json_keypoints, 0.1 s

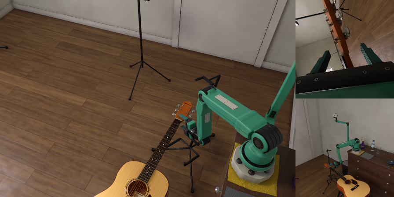R 396 -298 552, 75 -57 -34, -27 20 -94, 80. Camera 181 660 1914, 27 -59 -76, -92 -39 -3
{"arm": {"points": [305.5, -229.9, 592.1, 409.2, -308.0, 599.0, 382.4, -287.6, 504.6]}}

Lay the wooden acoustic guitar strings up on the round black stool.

{"arm": {"points": [292.2, -218.7, 624.0, 394.8, -296.0, 603.8, 352.9, -264.3, 518.4]}}
